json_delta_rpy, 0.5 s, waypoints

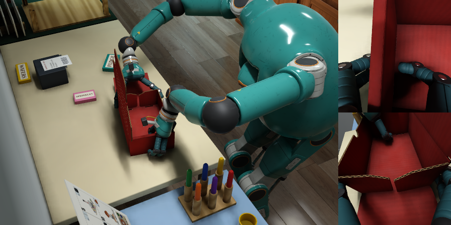R 526 -97 50, -1 85 -53, 100 -2 -6, 126, tips 0 -91 135, 12 82 141, -12 82 142. L 519 116 3, 41 9 -91, 5 -100 -8, 15, tips 0 14 126, 12 -18 131, -12 -17 129. Base. Camera 672 1051 1039, -17 -72 -67, -98 22 1

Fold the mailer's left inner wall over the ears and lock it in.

{"right": {"position": {"x": 0.4, "y": 3.9, "z": -2.4}, "rotation": {"roll": -0.1, "pitch": 0.1, "yaw": 0.1}, "thumb": {"thumb_x": 0.0, "thumb_y": 0.3, "thumb_z": 0.7}, "index": {"index_x": 0.0, "index_y": 3.0, "index_z": -0.4}, "middle": {"middle_x": 0.0, "middle_y": 0.4, "middle_z": 0.6}}, "left": {"position": {"x": -0.9, "y": 4.7, "z": 3.2}, "rotation": {"roll": -1.3, "pitch": 0.0, "yaw": -0.5}, "grip": 0.38, "thumb": {"thumb_x": 0.0, "thumb_y": 22.5, "thumb_z": 7.3}, "index": {"index_x": 0.0, "index_y": -5.0, "index_z": 0.1}, "middle": {"middle_x": 0.0, "middle_y": -13.7, "middle_z": 5.4}}, "base": {"forward": 0.0, "left": -0.1, "turn_left": 0.0}}
